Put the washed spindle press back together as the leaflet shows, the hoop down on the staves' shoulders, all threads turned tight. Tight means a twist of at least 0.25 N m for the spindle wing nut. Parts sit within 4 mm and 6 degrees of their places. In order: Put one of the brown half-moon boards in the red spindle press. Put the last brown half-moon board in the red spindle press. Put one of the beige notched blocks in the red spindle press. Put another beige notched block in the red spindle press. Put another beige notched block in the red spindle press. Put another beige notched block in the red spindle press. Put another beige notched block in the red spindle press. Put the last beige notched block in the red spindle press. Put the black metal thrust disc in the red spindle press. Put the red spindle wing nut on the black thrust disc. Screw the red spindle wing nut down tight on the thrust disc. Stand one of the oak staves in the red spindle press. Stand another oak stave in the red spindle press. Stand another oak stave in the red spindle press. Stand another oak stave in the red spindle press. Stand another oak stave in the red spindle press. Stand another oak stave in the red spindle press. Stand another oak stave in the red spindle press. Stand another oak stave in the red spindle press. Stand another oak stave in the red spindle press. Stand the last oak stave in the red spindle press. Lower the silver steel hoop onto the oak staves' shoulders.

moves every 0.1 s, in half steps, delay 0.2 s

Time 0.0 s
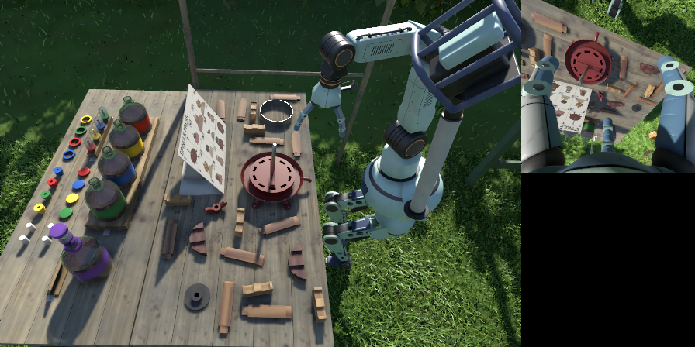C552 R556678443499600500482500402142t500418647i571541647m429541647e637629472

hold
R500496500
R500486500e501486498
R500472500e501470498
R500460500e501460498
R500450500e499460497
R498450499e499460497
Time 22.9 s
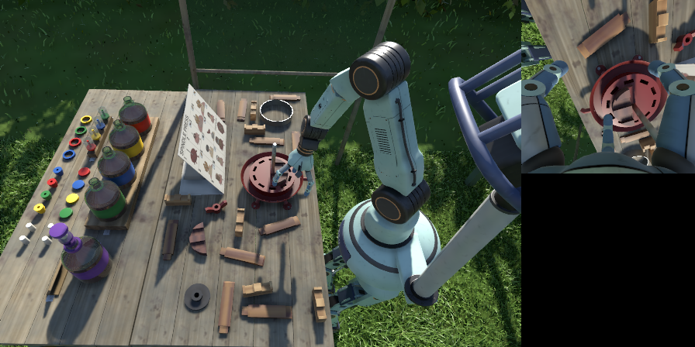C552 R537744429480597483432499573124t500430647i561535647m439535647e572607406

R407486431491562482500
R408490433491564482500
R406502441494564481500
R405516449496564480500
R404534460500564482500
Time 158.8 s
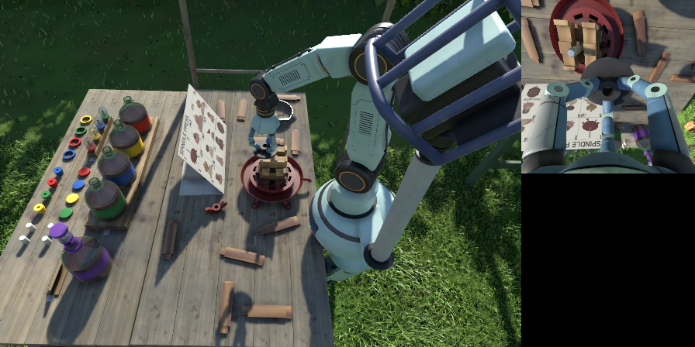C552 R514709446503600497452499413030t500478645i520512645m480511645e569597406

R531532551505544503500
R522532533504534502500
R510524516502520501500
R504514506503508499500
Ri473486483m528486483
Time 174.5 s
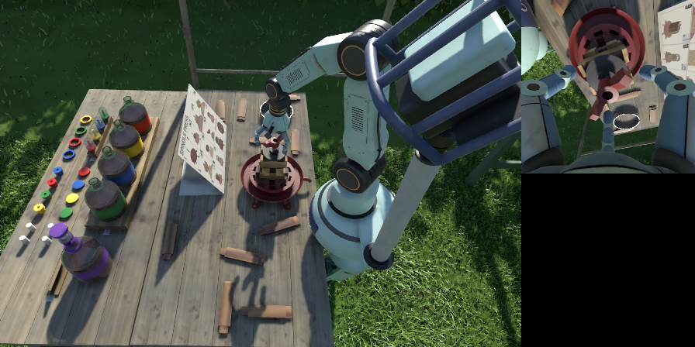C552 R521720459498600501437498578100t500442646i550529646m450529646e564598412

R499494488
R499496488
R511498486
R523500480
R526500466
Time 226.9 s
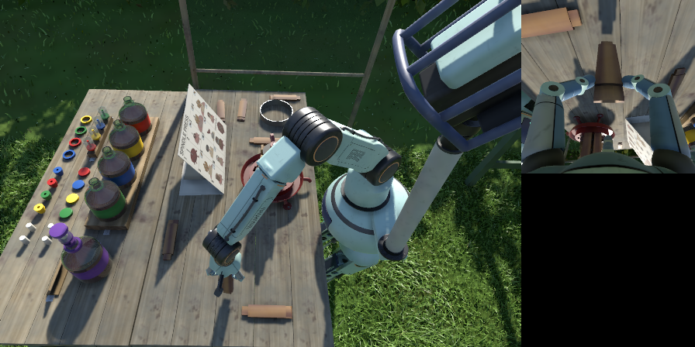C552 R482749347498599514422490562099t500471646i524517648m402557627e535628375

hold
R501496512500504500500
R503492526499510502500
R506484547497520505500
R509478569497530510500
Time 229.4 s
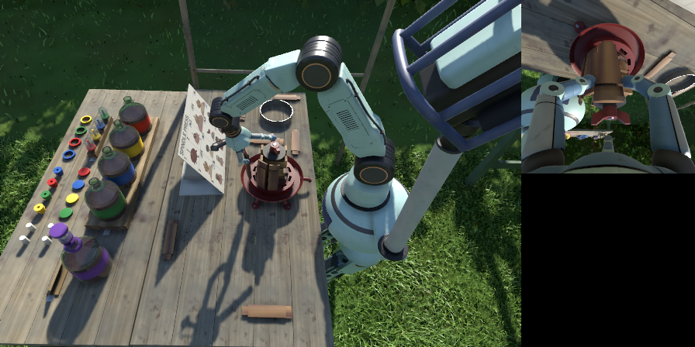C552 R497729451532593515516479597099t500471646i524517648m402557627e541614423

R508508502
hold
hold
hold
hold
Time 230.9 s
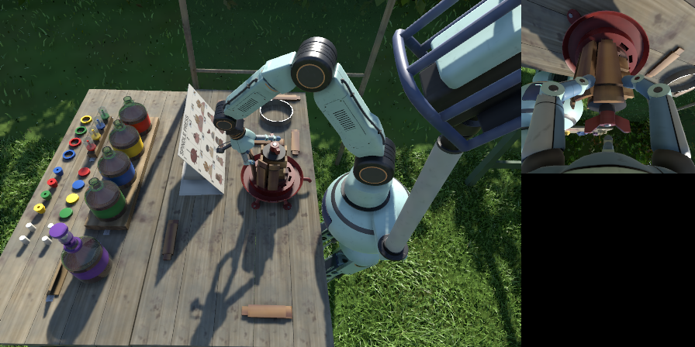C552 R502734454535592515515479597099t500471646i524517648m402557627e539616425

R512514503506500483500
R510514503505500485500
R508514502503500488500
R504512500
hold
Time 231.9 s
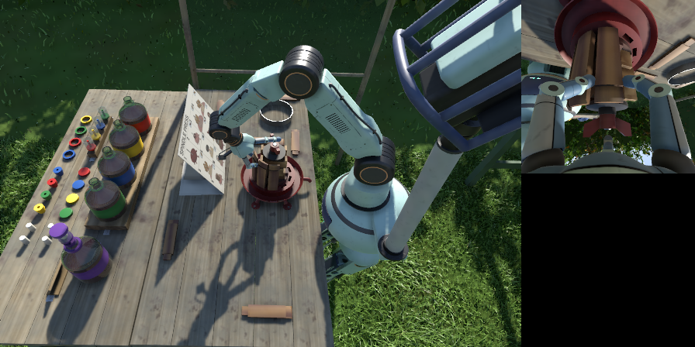C552 R505739455548586519511473596102t500469647i527519648m402557627e532622426

Rt500501500
Rt500502500i503502500
Rt500502500i501500500
Rt500502500
Rt500502500
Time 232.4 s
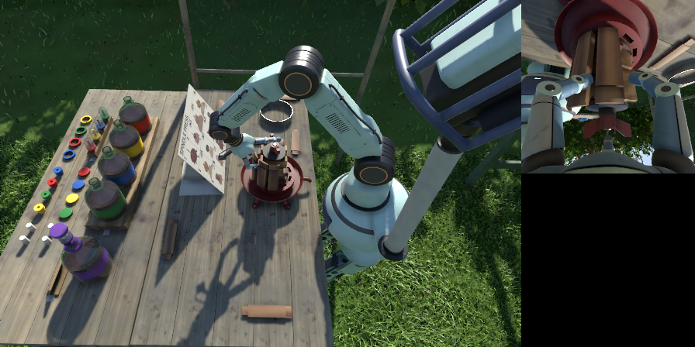C552 R505739455548586519511473596109t500467646i534523648m402557627e532622426

hold
hold
R494496499
R487490496
R478482491498500499500
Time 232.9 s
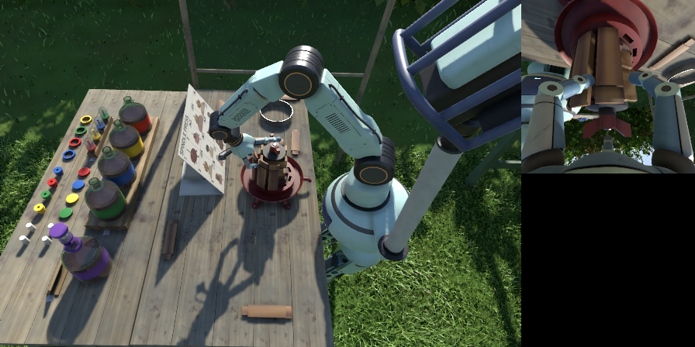C552 R505739455548586519511473596107t500469646i534523648m402557627e532622426

R467478486496502500500i501500500
R454482476488502501500i502499499
R447490463481502502500
R437506447472502502500i502499499
R432522434465502503500
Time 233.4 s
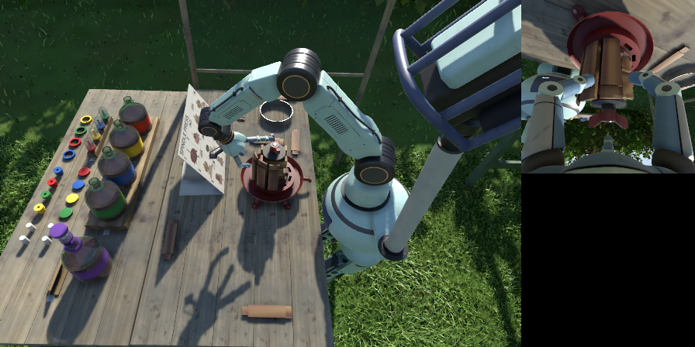C552 R495734450547587513512479597108t500469646i535522648m402557627e531623425

R428536428463498507500
R429546426466494510500
R430552424472488513500
R432556425476482517500
R433558427481478520500
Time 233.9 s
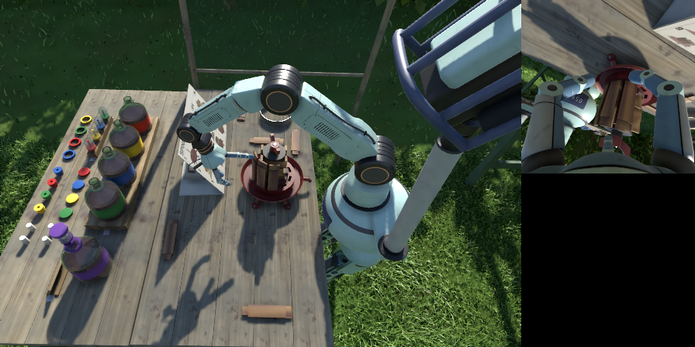C552 R477742431543590488509509599108t500469646i537521647m402557627e521635424

R432560429483476521500
R428562438487472523500
R426562451490466526500
R421562466492458530500
R416562481498452532500
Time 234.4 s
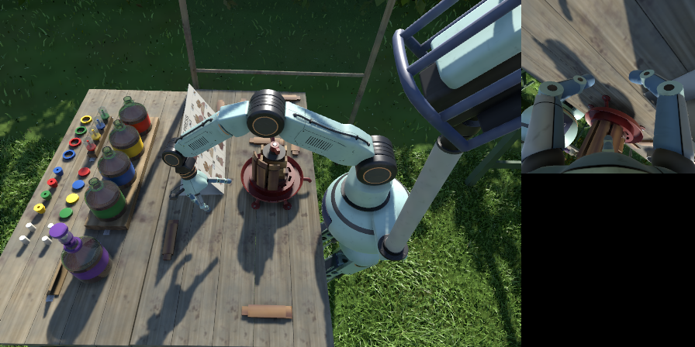C552 R457758412530594483482523596108t500469646i537521647m402557627e511650418

R411562495503446535500
R410560503507442537500
R418554505511446532500
R430546506511454528500
R449534504508464520500
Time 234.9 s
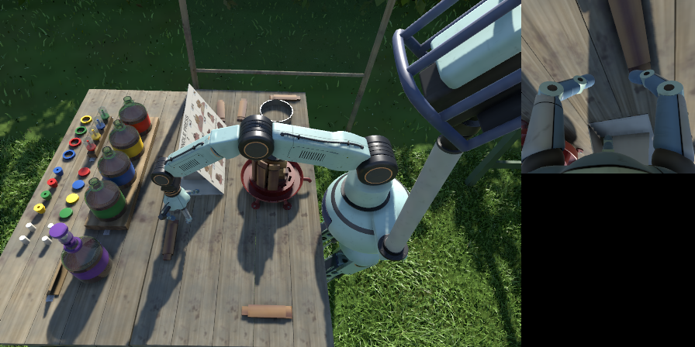C552 R433774409508599493434510575108t500469646i537521647m402557627e504668412

R467522504507476512500
R483512503
hold
R500500500501500503500
hold
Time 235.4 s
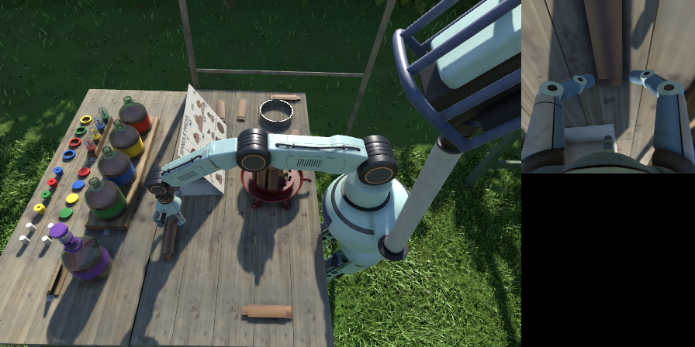C552 R423781410497600500418497558108t500469646i537521647m402557627e503679410

hold
hold
R500506500
R500512500
R500518500498498499500
R498522499
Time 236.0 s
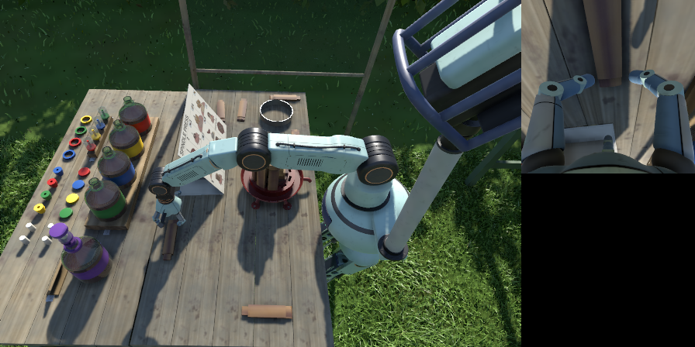C552 R423781410496600500418496557108t500469646i537521647m402557627e503679410

R500520500
R501514498
hold
R500502500
hold
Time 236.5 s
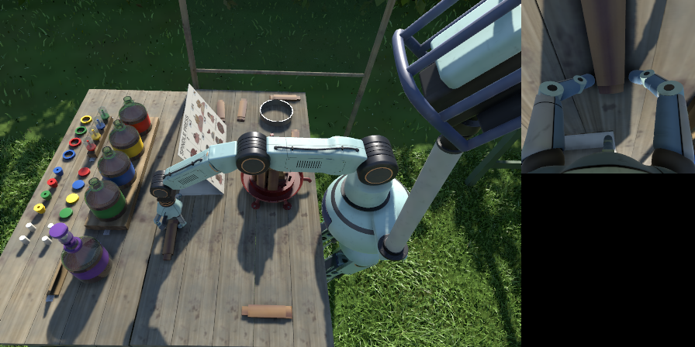C552 R423786410496600500418497557108t500469646i537521647m402557627e502683410

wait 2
Ri494496501
hold
Ri494496500
Ri493496499
Ri493496499
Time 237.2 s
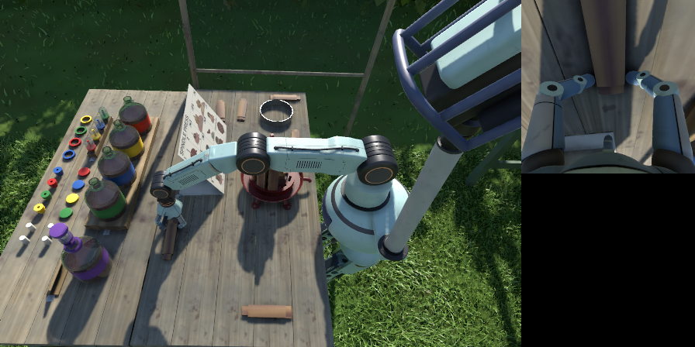C552 R423786410496600500418497557105t500469646i532518648m402557627e502683410

Ri493496499
Rt500501499i493496499
Rt500502498i493496499
Rt500503498i493496499
Rt500505498i493494498
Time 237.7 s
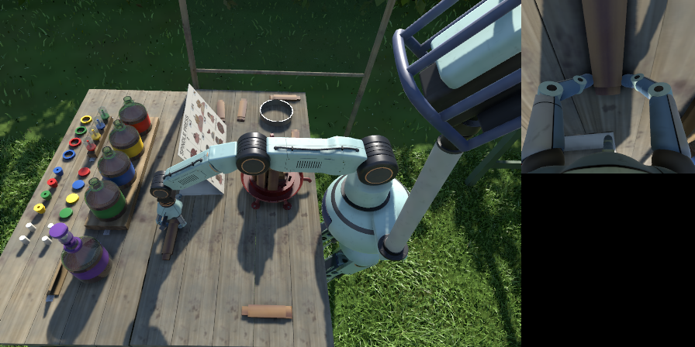C552 R423786410496600500418497557100t500468646i525515647m402557627e502683410

Rt500506498i493493497
Rt500508499i493491497
hold
hold
hold
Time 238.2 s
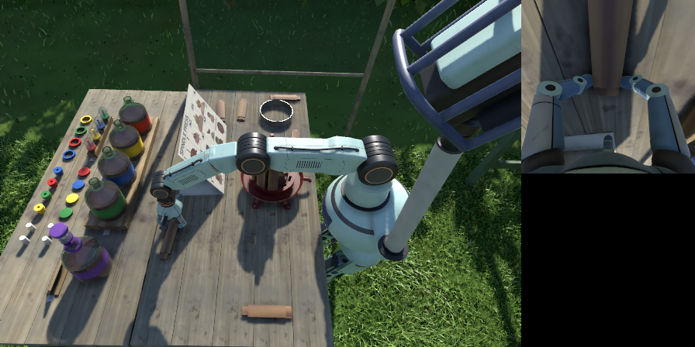C552 R423786410496600500418497557098t500469646i522515647m402557627e502683410

R500492500
R500482500497500501500
R500466500493500501500
R501452503488500501500
R499438502482500500500
R501430503482500500500
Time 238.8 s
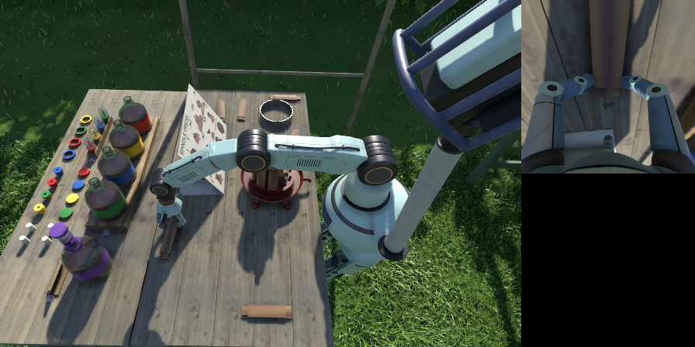C552 R423782410496600497418498557098t500469646i522515648m402557627e503680411

R501428503
R498430499504500500500
R500434496523500498500
R499436493538500496500
R499440493540502495500
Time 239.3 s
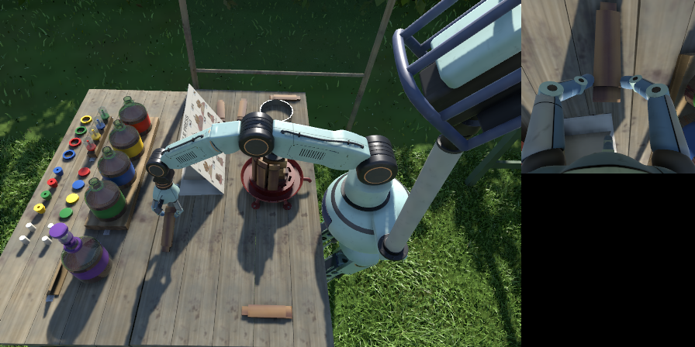C552 R423764410495599489418502557098t500469646i522515648m402557627e505666414

R498450495535502497500
R497464496525500499500
R499476497514500498500
R500488500
hold
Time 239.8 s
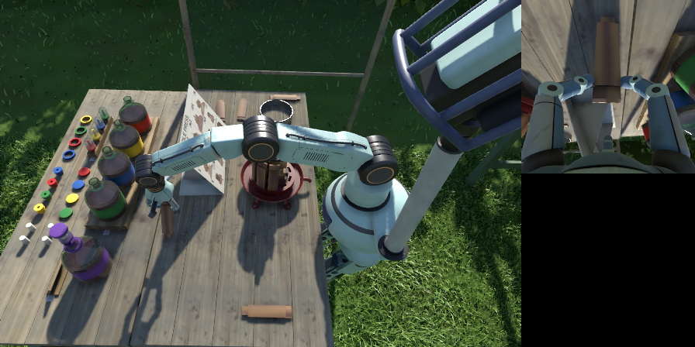C552 R423749410497598519418487556098t500469646i522515648m402557627e507661404

hold
hold
R508492493503510499500
R520480487505524498500
R533464478509542495500
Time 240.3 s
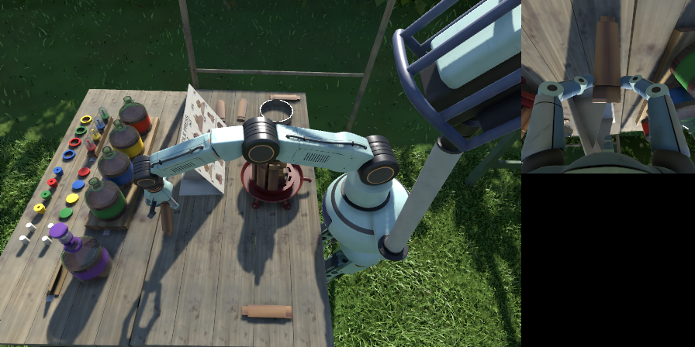C552 R423748410498598522418486556098t500469646i522515648m402557627e507661403

R545450471511558492500
R557438470512568488500
R562430477511574486500
R561432503510568485500
R559436531507556486500
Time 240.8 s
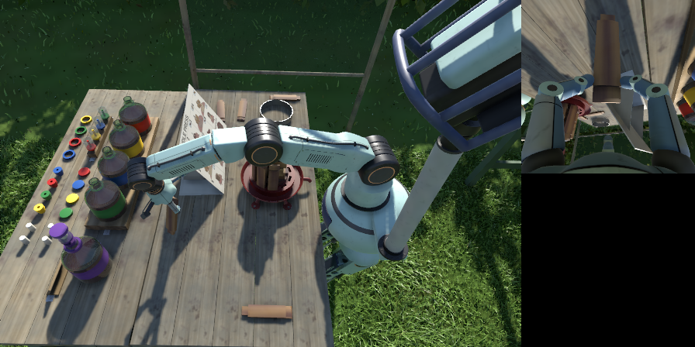C552 R432739404511596527442485580098t500469646i522515648m402557627e508658398

R554442562505542489500
R550446584504532491500
R549448597503528490500
R547448600503526490500
R545448600503526493500
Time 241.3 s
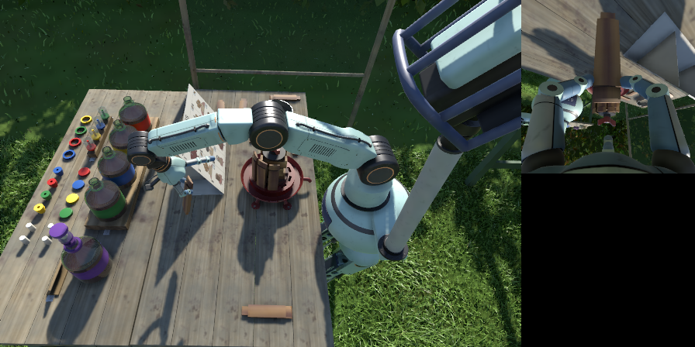C552 R449720414536591521491481598098t500469646i522515648m402557627e512647406

R548448599503526493500
R548450599502524492500
R549454597503524490500
R550470589503526490500
R556492576503528488500
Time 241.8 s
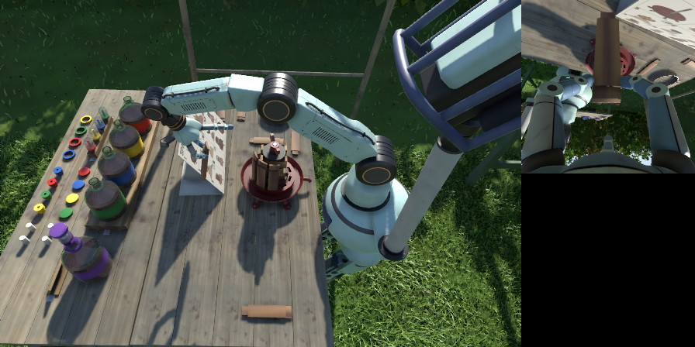C552 R463706441546588512514479597098t500469646i522515648m402557627e518637421

R564520564504532487500
R570546552503532486500
R574566545503534484500
R576574537503534484500
R574574531501530485500
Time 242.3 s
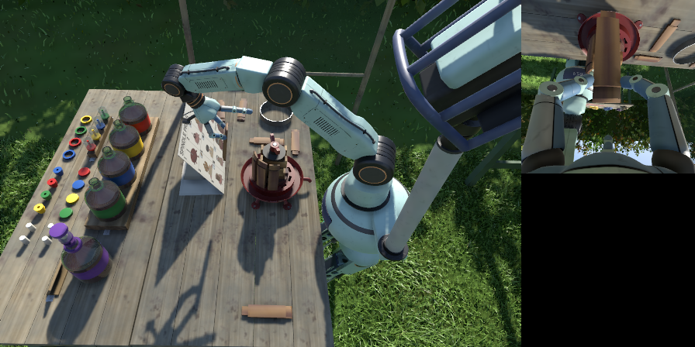C552 R480707461557582499538474589098t500469646i522515648m402557627e523635433

R571570523499526488500
R558558513499520493500
R545546504500512496500
R530528499
R516516494
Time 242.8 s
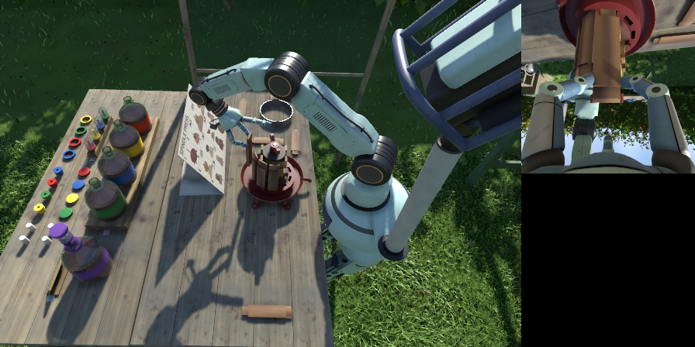C552 R499726468565574483557468576098t500469646i522515648m402557627e525637443

R506506496500500500500
hold
hold
hold
hold
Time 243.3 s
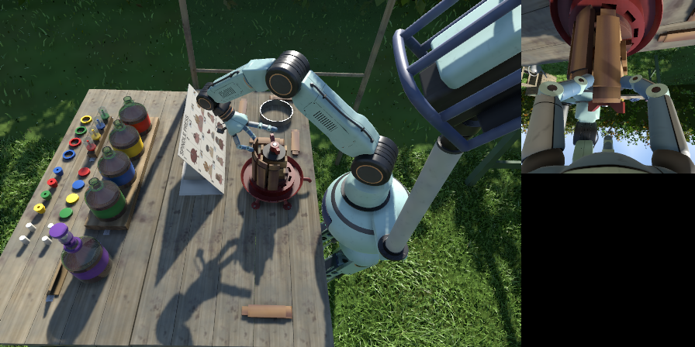C552 R504731467565574481558467575098t500469646i522515648m402557627e526637444

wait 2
R497504501
R496510503
R497510501503500499500
R500506500
R500506500
R500510500
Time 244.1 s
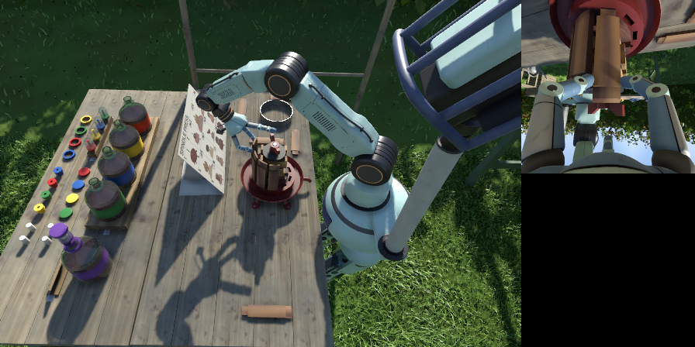C552 R503732468565574482558467574098t500469646i522515648m402557627e525638444

R503512499
R503512499
R503514499
R504516497
R503514499
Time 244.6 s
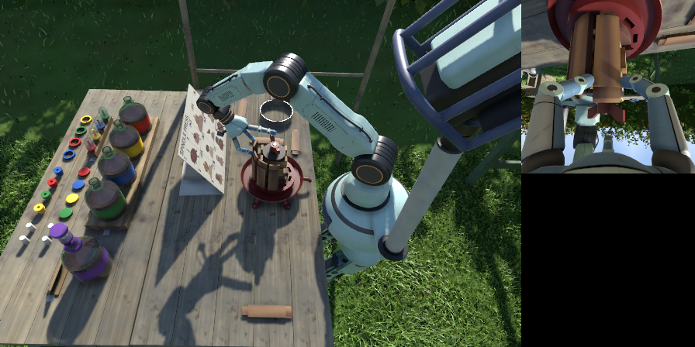C552 R504735468565573482558466574098t500469646i522515648m402557627e524639444

R502512501
hold
R500502500
hold
hold
Rt500499500i506503500
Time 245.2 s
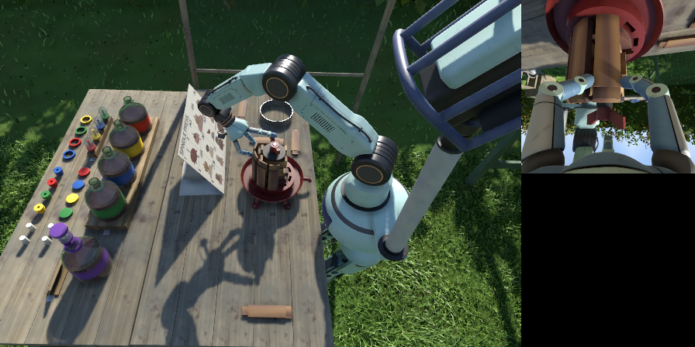C552 R504738467565574482558466574098t500469646i522515648m402557627e524640445

Rt500498500
hold
Ri506503500
Ri507504500
Ri507504500
Rt500501500
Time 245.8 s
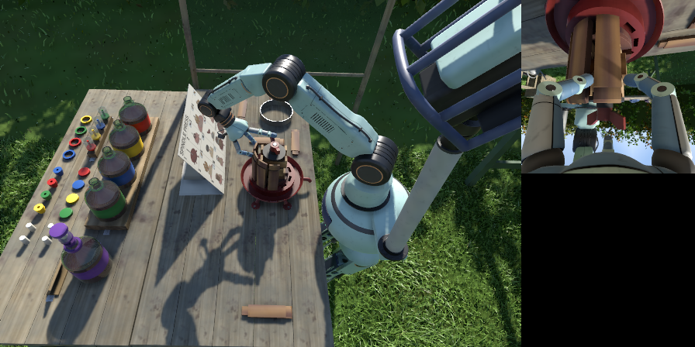C552 R504738467565574482558466574105t500467646i530519648m402557627e523640445

hold
hold
R495496502
R488490503t500501500
R479482506497498501500
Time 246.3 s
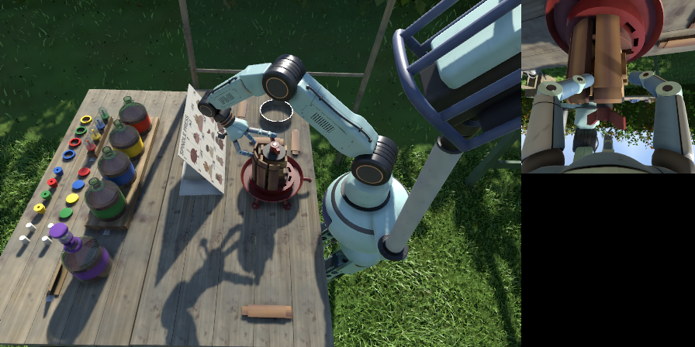C552 R504738467565574482558466574108t500468646i535522648m402557627e523640445

R472478502495492502500
R469478485486482506500i501500500
R468482465477470511500i502499499
R471492441465454517500
R473502423457442519500
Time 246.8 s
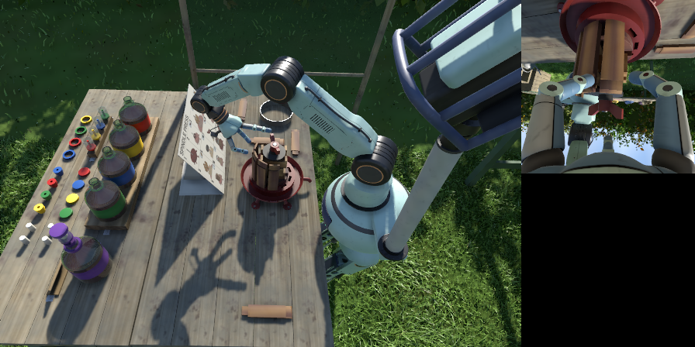C552 R497733466564575483551475582108t500469646i536522648m402557627e522641444

R477508411453434519500
R476512406453430519500
R475512406453428519500
R476512406451428519500
R479514405452426517500
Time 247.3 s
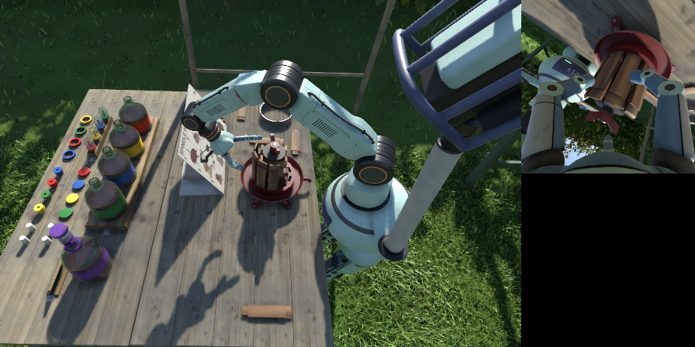C552 R490735443559580489495517598109t500469646i537521647m402557627e521636431

R484514410454424518500
R494518417455424516500
R504520422455424516500
R516522430457424515500
R524524436457422515500
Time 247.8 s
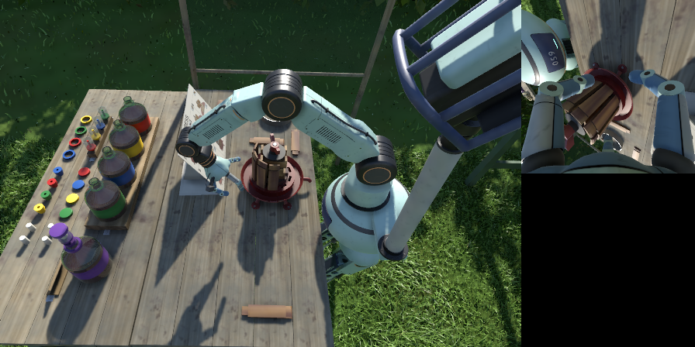C552 R486739419553585494430547554109t500469646i537521647m402557627e521634417

R528526438457422515500
R528524438460422514500
R528524438463420513500
R529526436463418513500
R531526437463416511500
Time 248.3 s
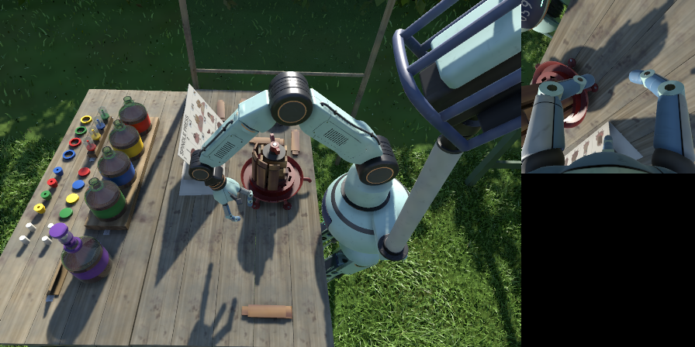C552 R492746401544590497413542473109t500469646i537521647m402557627e524629408

R531526437466416510500
R529526436468416511500
R528524438469416509500
R531526437471414510500
R531526437473414509500
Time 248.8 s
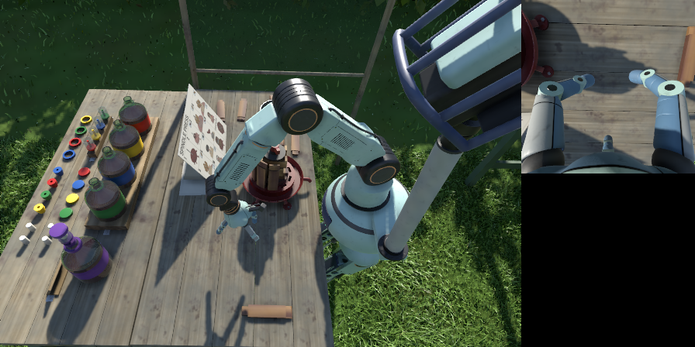C552 R500754383535593500461515409109t500469646i537521647m402557627e528626397

R532526438473414509500
R533528436473414509500
R536528435476414508500
R539530434478412509500
R539530434480412510500
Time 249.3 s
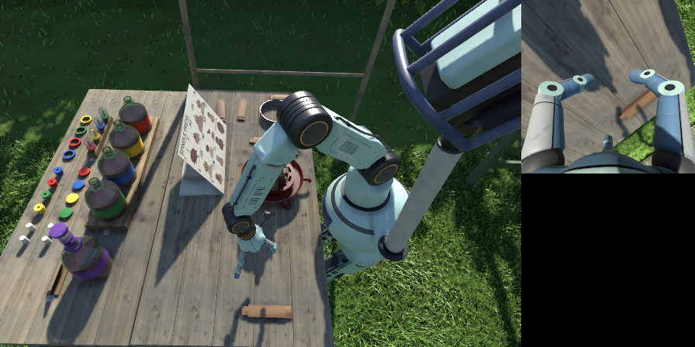C552 R509761366526597502541491409109t500469646i537521647m402557627e531626386

R539530434480410508500
R539528434483410507500
R539528434485412508500
R539530434487410509500
R539530434488410510500
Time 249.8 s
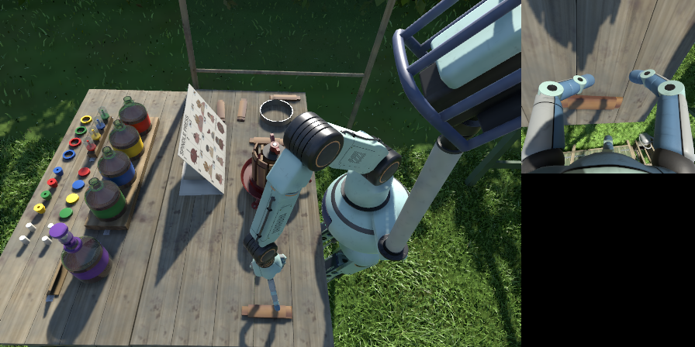C552 R519770347515599503595486474109t500469646i537521647m402557627e535629372

R539530434491412509500
R538528436494412508500
R532526442495422506500
R528522451497432505500
R519516465498452504500
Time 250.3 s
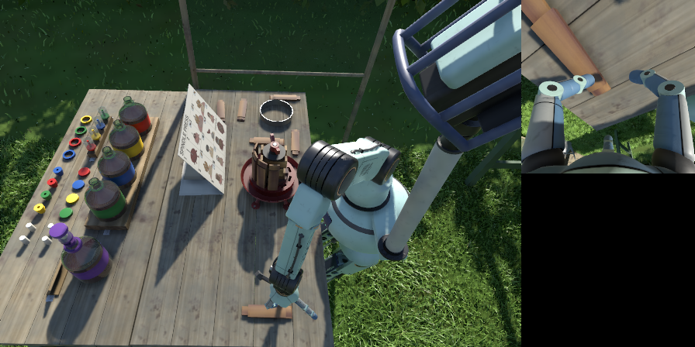C552 R528777331505600504587494549109t500469646i537521647m402557627e542634357

R513510477498470504500
R505504489499486502500
hold
hold
hold
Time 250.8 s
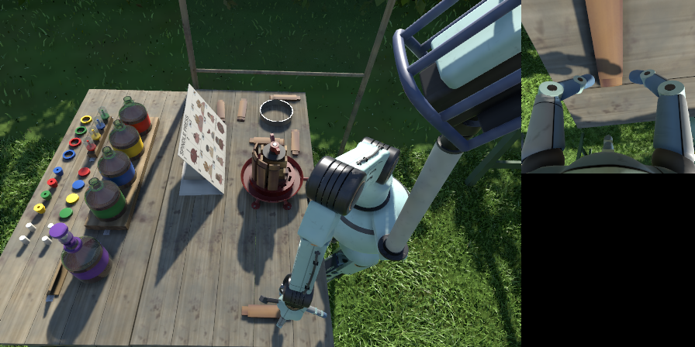C552 R533781322499600504560497580109t500469646i537521647m402557627e546638349

hold
R502506501498500499500
R504512502
R504520502
R502524501
R500522500
R500516500
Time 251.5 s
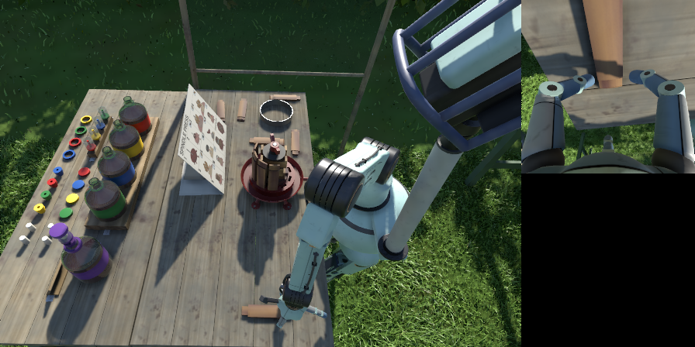C552 R533784323500600503561498580109t500469646i537521647m402557627e545640349

hold
hold
Rt500502498
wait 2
Rt500499501
hold
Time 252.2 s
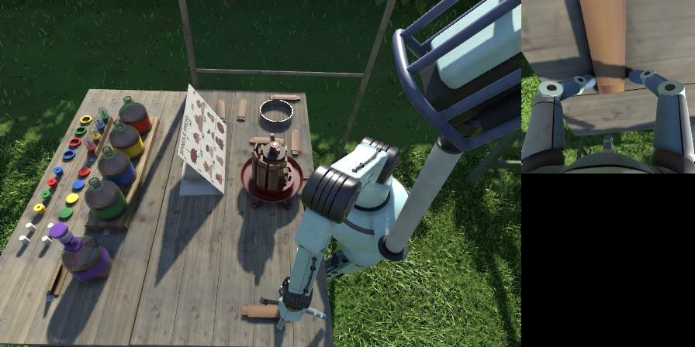C552 R533787322500600503561498580108t500470646i537521647m402557627e544643347

Rt500498501
Rt500499501i493496500
Ri494497501
Ri494497501
Rt500501499i494497500
Rt500503498i493496500
Rt500502499i493496500
Rt500499500i493496499
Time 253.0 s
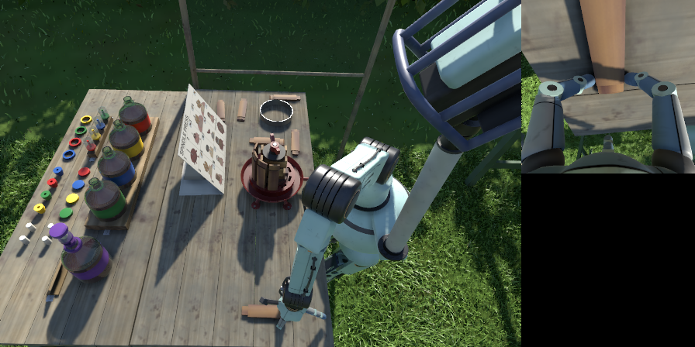C552 R533787322500600503561498580102t500470646i529517648m402557627e545643347

Ri493495499
Rt500500501i494495498
hold
Rt500504501
Rt500505500
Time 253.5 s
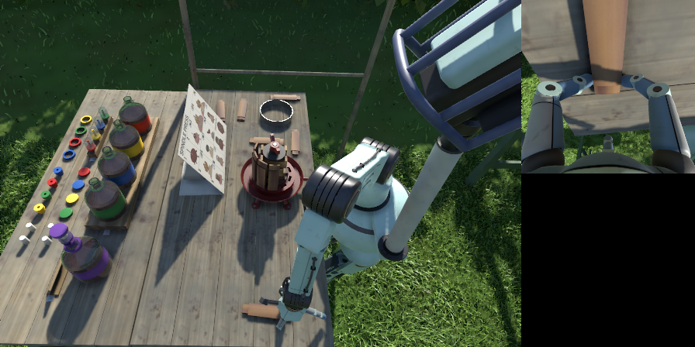C552 R533787322500600503560498580100t500468646i524515648m402557627e545643347

hold
hold
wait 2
R502494501500500504500
R502484501502500510500
R504472502504498520500
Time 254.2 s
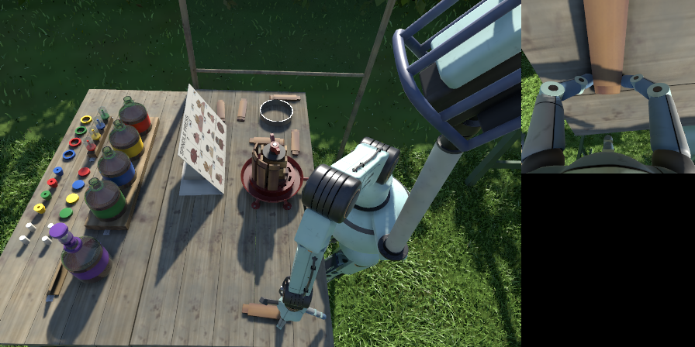C552 R533787322499600503561498580099t500469647i524515648m402557627e545642347

R504464502506498529500
R504452500505500540500
R504444500505500549500
R502436496503498539500
R500434496
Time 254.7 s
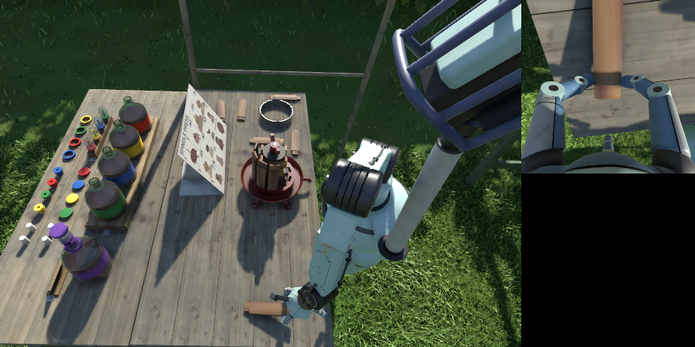C552 R534777323473596506559511580099t500469647i524515648m402557627e554635346

R497440501501502489500
R495446502498502468500
R493448501496502458500
R494448499494502457500
R495450497495502460500
